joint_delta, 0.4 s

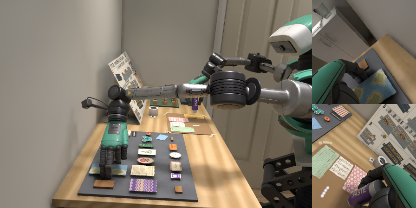R joints 112 48 -90 116 -105 71 -131, 516 -78 94, -8 -2 -100, 92 39 -9, 24, tips 15 26 124, 23 65 125, 6 64 124, -10 43 56, -22 42 51. L joints 117 41 -126 48 83 -94 116, 607 518 23, -2 -1 -100, 38 -92 0, 59, tips 15 -10 125, 24 -84 125, 6 -83 125, -10 -40 62, -21 -39 56. Torso joints 155. Base. Camera 220 1129 440, 36 -89 -28, -92 -39 6

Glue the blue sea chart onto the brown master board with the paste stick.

R500499500500500500500485t501515496i499490497m500495498r500499500l500500500 L501501499501498498499496t500498500i500502500m500501500r500499500l500499500 B500500500
